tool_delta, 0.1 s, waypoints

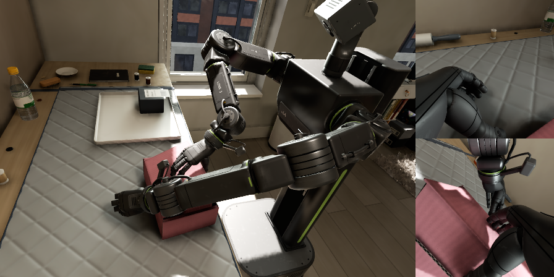R 19 535 513, -14 99 -5, -83 -14 -53, 81, tips 13 -7 103, 18 94 102, 3 94 103, -11 90 102, -24 86 87. L -137 574 452, -10 76 65, 96 -9 25, 59, tips 13 -3 104, 17 -74 105, 3 -74 105, -10 -75 102, -23 -77 91. Base. Camera 644, 8 60 79, 99 -13 0

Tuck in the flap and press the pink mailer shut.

R501498503500500500489t500506502i500491504m500491502r500499500l500498501 L500499497500500500499t500499500i500501501m500500500r500500500l500501500 B500500500
